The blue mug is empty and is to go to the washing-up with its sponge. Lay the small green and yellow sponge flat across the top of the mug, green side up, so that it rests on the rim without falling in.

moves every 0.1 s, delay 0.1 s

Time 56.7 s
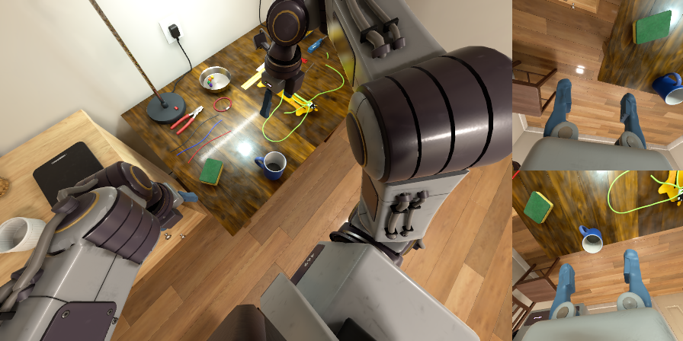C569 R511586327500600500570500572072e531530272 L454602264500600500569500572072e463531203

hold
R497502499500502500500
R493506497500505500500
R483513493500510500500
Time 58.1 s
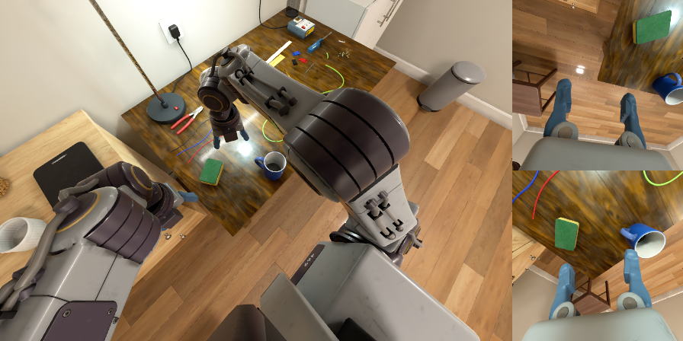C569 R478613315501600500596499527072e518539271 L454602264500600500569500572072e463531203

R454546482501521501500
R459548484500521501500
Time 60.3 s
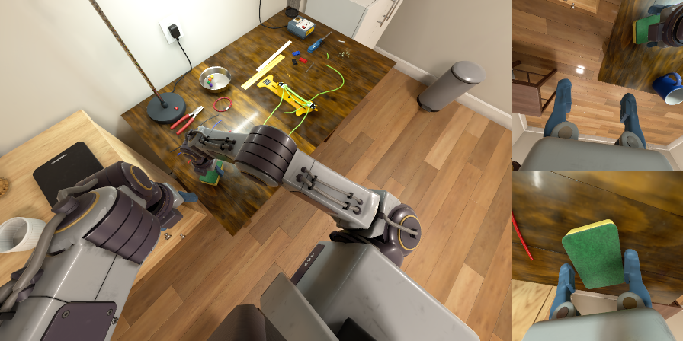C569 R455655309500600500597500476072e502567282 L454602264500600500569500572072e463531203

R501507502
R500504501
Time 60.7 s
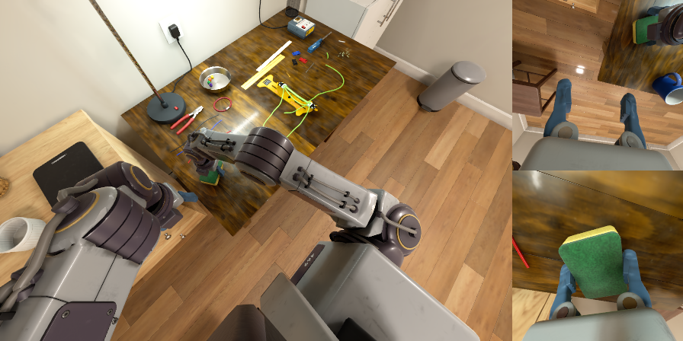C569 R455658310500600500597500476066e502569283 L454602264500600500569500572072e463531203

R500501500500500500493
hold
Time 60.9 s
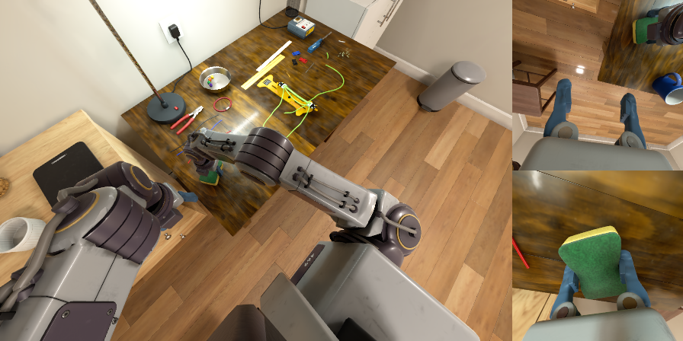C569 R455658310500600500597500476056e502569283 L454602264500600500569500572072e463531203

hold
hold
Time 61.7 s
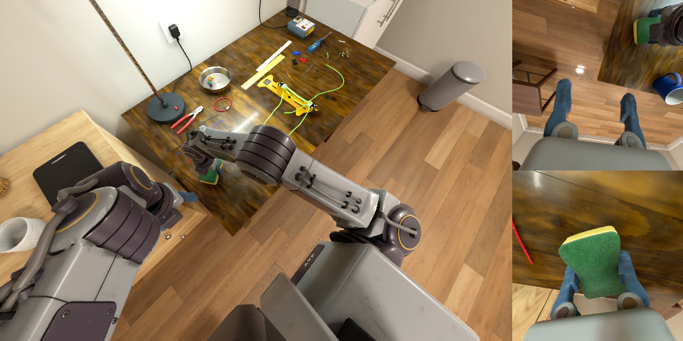C569 R455654310500600500597500476053e503566282 L454602264500600500569500572072e463531203

R522438500
R537444500
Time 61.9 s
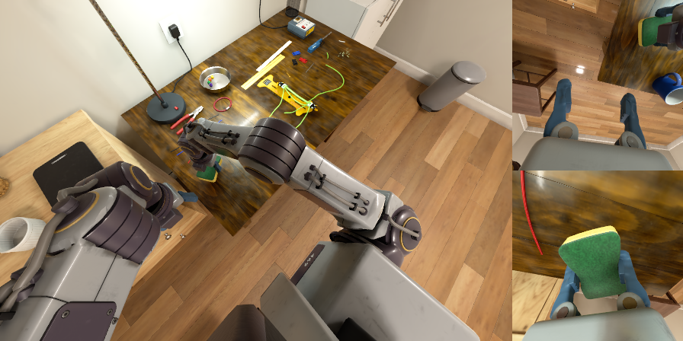C569 R457645310500600500597500476053e505559281 L454602264500600500569500572072e463531203

R550454500
R562470500
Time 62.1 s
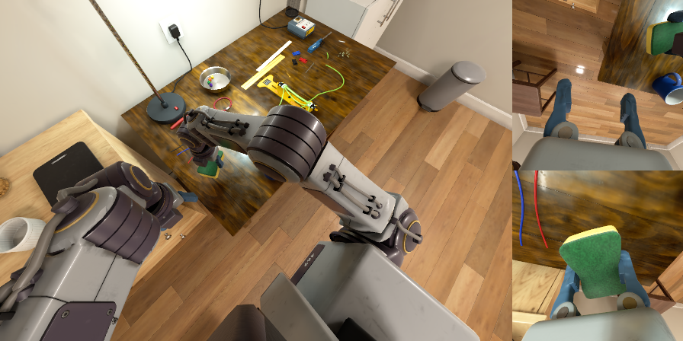C569 R461635310499600500597501476053e510550279 L454602264500600500569500572072e463531203

R569483500
R573495501
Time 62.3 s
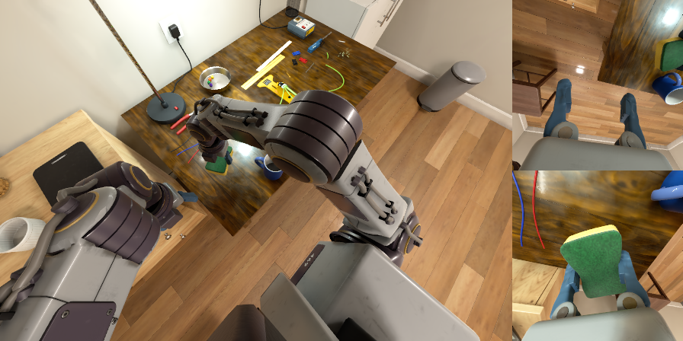C569 R471629310499600500597501476053e516542276 L454602264500600500569500572072e463531203

R573500501
R571503501500500499500
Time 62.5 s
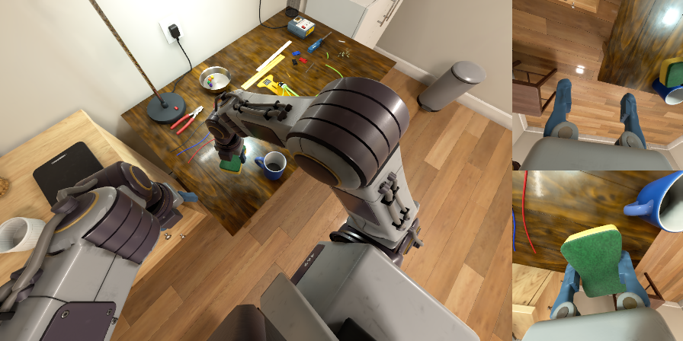C569 R483627310499600500597501476053e521537273 L454602264500600500569500572072e463531203

R568504500
R559504500
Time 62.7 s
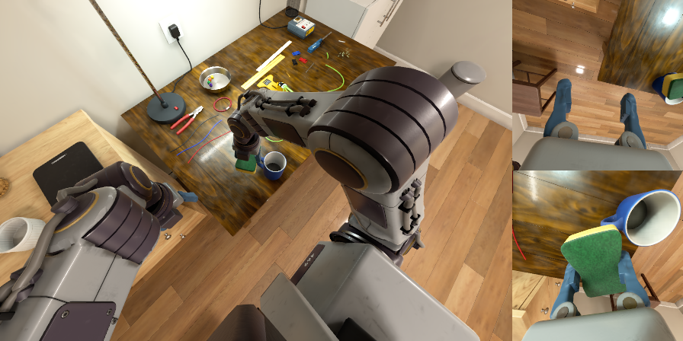C569 R495627311499600500597501476053e525533271 L454602264500600500569500572072e462531202

R549503500
R535502500
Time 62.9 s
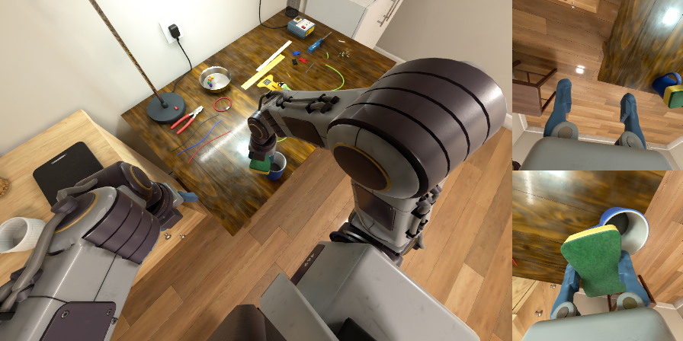C569 R505628311499600500597501476053e528531270 L454602264500600500569500572072e462531203

R523502500
R512501500
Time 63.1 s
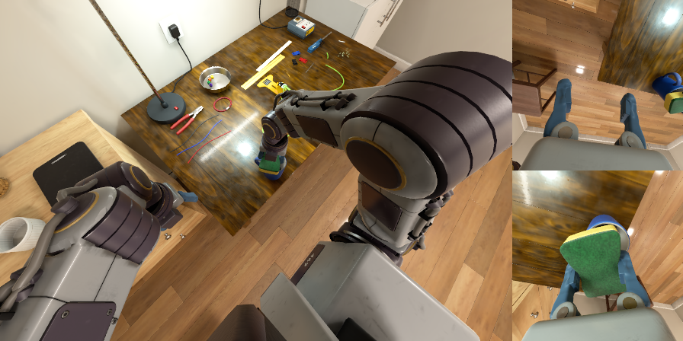C569 R512629311499600500597501477053e530530270 L454602264500600500569500572072e462531203

hold
R502500500
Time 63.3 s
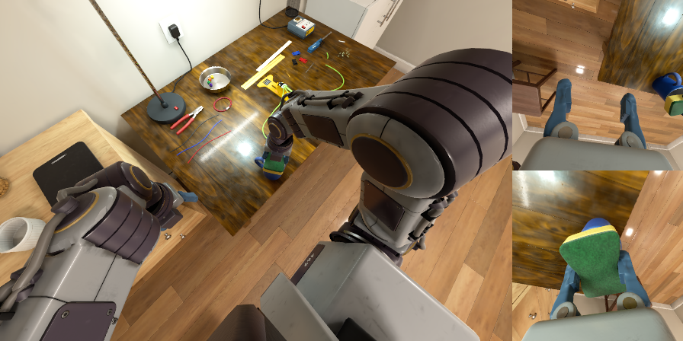C569 R515629311500600500597500476053e531529270 L454602264500600500569500572072e462531203

hold
hold
R500504501
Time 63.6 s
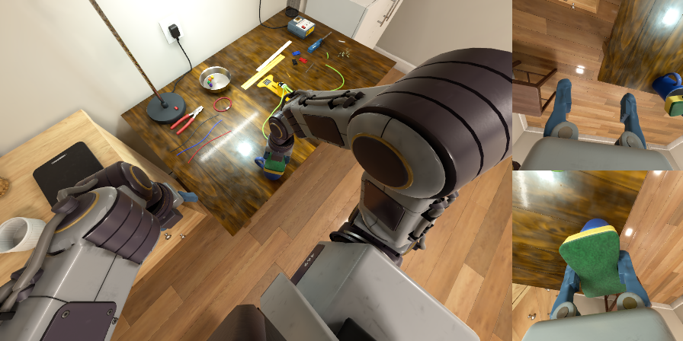C569 R515629311500600500597500476053e531529270 L454602264500600500569500572072e463531203

R501509501
R501512501
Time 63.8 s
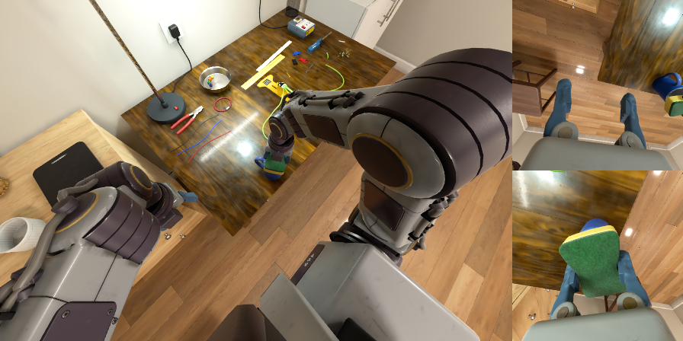C569 R515629311500600500597500476053e531530270 L454602264500600500569500572072e463531203

R501512500
R500510500
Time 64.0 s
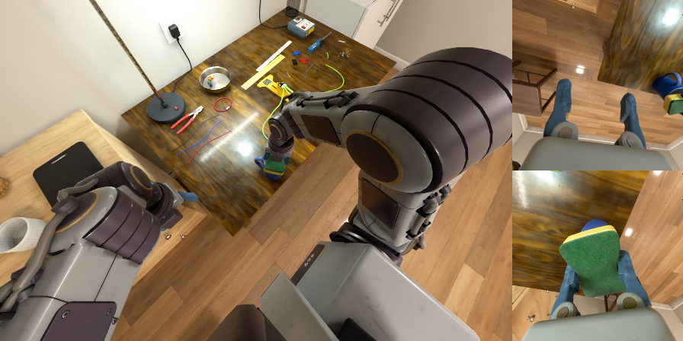C569 R515631311500600500597500476053e530530271 L454602264500600500569500572072e463531203

R500507500
hold
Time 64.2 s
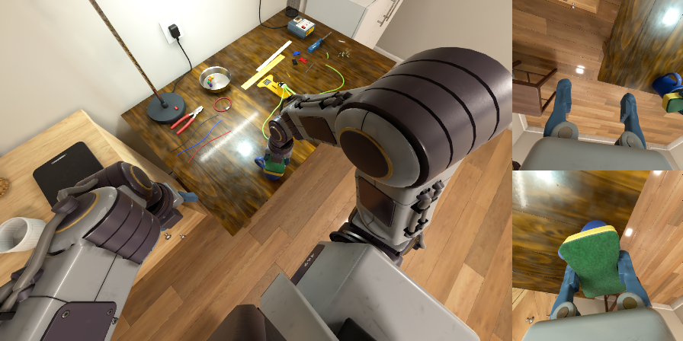C569 R516633311500600500597500476053e529531272 L454602264500600500569500572072e463531203

hold
hold
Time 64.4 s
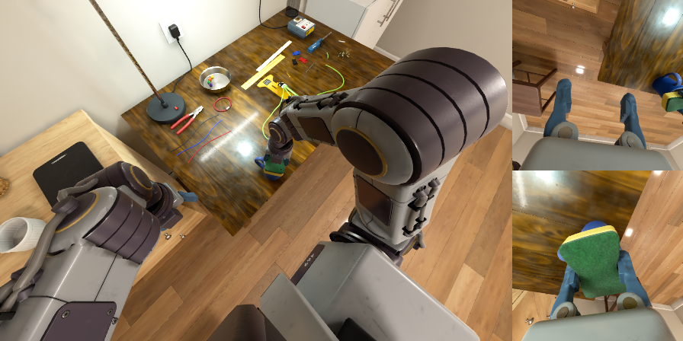C569 R516634311500600500597500476053e529532273 L454602264500600500569500572072e463531203

R500500500500500500519
hold
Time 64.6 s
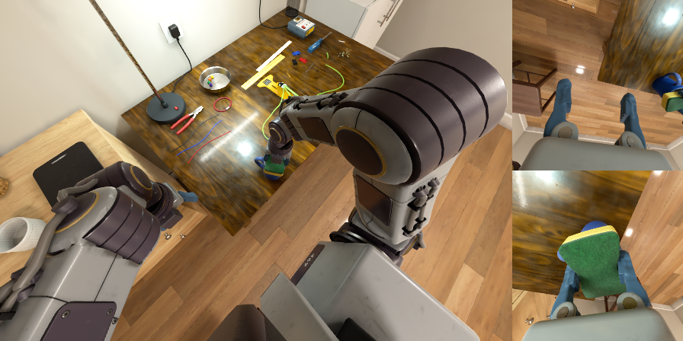C569 R516634311500600500597500476053e529532273 L454602264500600500569500572072e463531203

hold
hold
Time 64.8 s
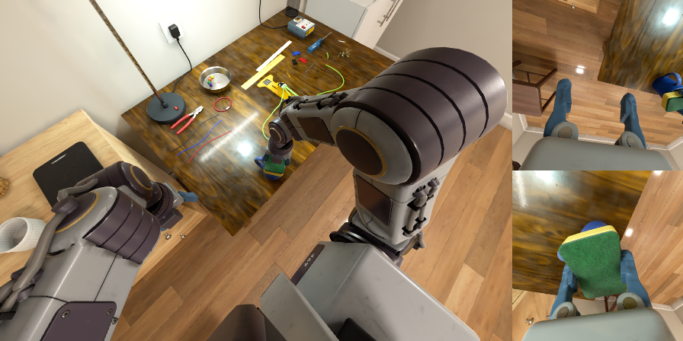C569 R516634311500600500597500476064e529532273 L454602264500600500569500572072e463531203

hold
hold
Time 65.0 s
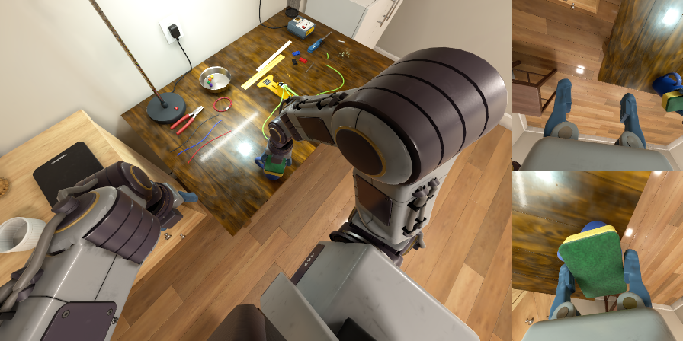C569 R516634311500600500597500476072e529532273 L454602264500600500569500572072e463531203

Re504499503
R500501500e517496512
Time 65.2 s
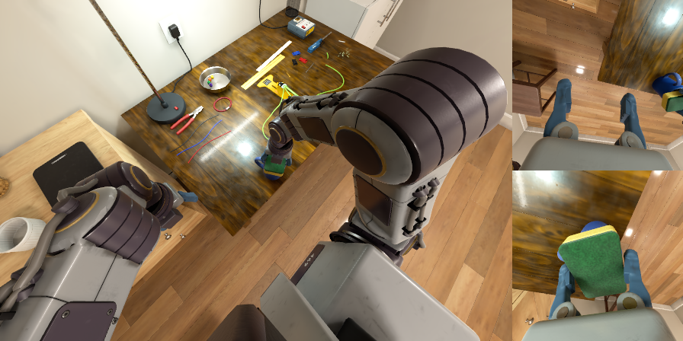C569 R516634311500600500597500476072e529532273 L454602264500600500569500572072e463531203

Re533494523
Re544495532
